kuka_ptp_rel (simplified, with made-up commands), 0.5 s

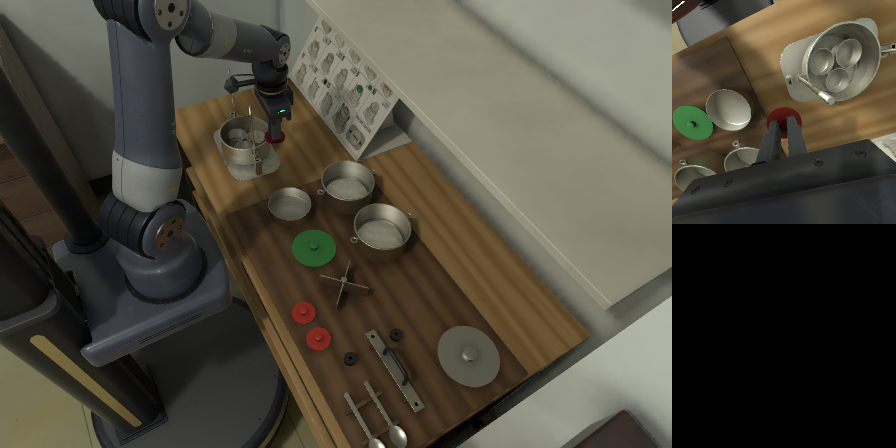R joints -29 25 99 0 56 34, 401 192 159, 1 0 -100, 9 100 0, 12. Torso joints 453. Base. Camera 69 -564 907, 35 48 -80, 86 -51 7

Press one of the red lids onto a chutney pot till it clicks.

PTP_REL {A1 -11.87, A2 8.65, A3 -11.58, A4 -0.17, A5 2.87, A6 11.98}
GRIP(0.0)
